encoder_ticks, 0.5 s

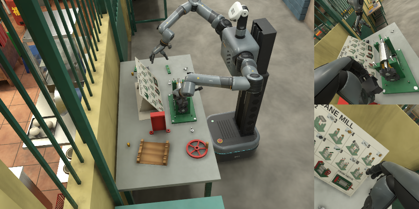R joints 106 76 -103 100 -94 58 -126, 586 -194 223, -11 0 -99, 99 -10 -10, 96, tips 17 -12 122, 29 106 123, 6 107 124, -18 107 121. L joints 94 100 -88 106 136 -63 -52, 523 321 272, 1 0 -100, -37 93 0, 28, tips 16 -24 123, 26 -69 124, 6 -69 124, -14 -42 56. Torso joints 640. Base. Camera 737 1512 1547, -4 -68 -73, -99 15 -9
3249,2914,873,3185,973,2704,614,96,17,-12,122,29,106,123,6,107,124,-18,107,121,3119,3190,1047,3258,3595,1328,1457,28,16,-24,123,26,-69,124,6,-69,124,-14,-42,56,640,0,0,2048

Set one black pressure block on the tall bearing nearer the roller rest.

3143,2945,843,3061,976,2555,475,96,17,-13,122,29,106,123,6,107,124,-18,106,121,3147,3099,1068,3324,3635,1301,1387,13,20,-55,112,25,-52,120,6,-53,118,-13,-42,56,641,0,0,2048
